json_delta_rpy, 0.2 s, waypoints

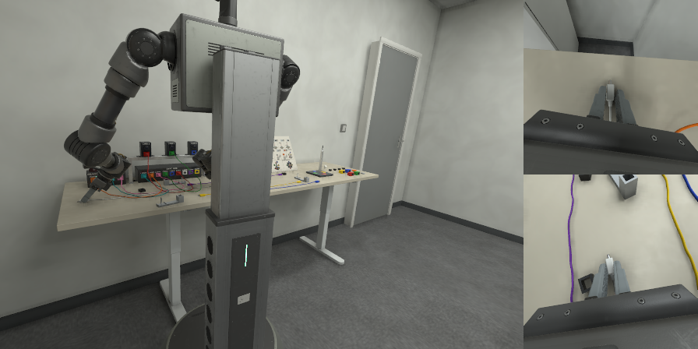R 511 -168 17, 10 -62 -78, -99 -16 0, 12. L 446 494 18, 6 63 -78, 100 -9 0, 18. Base. Camera -838 346 429, 84 -49 -23, -49 -87 6

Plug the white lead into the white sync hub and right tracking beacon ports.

{"right": {"position": {"x": 0.6, "y": 0.3, "z": 0.0}, "grip": 0.00}, "left": {"position": {"x": 0.1, "y": -0.1, "z": 0.1}, "grip": 0.00}}
